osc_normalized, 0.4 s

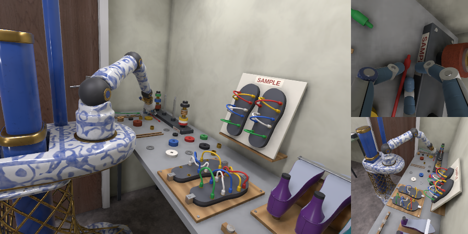R 543 562 20, 40 53 -75, 92 -22 33, 21, tips 0 -18 146, 16 9 146, -16 9 146. Base. Camera -50 -770 451, 50 82 -29, 86 -50 9

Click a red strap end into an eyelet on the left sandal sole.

[0.000, 0.000, 0.000, 0.000, 0.000, 0.000, 1.00, 0.000, 0.088, -0.043, -0.119, -0.068, -0.070, 0.122, -0.066, -0.073, 0.000, 0.000, 0.000]
